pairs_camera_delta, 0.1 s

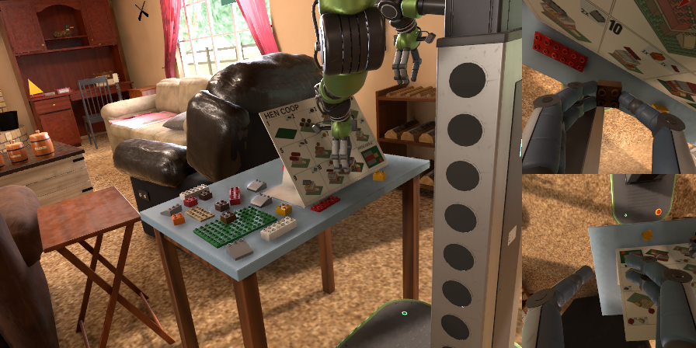R 462 -300 1195, 13 94 32, -75 31 -59, 43, tips 0 -31 145, 12 29 147, -12 29 147. L 245 -26 1117, 13 94 31, 43 -34 84, 25, tips 0 20 144, 12 -22 146, -12 -22 146. Base. Camera 462, -13 -94 -33

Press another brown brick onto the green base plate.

R: position x=+0 y=+0 z=+0 grip=+1 thumb thumb_x=+0 thumb_y=+0 thumb_z=+0 index index_x=+0 index_y=+0 index_z=+0 middle middle_x=+0 middle_y=+0 middle_z=+0 | L: position x=-36 y=+3 z=-23 rotation rx=-0.3 ry=+3.4 rz=+1.2 grip=-15 thumb thumb_x=+0 thumb_y=-30 thumb_z=-15 index index_x=+0 index_y=+26 index_z=-10 middle middle_x=+0 middle_y=+26 middle_z=-10
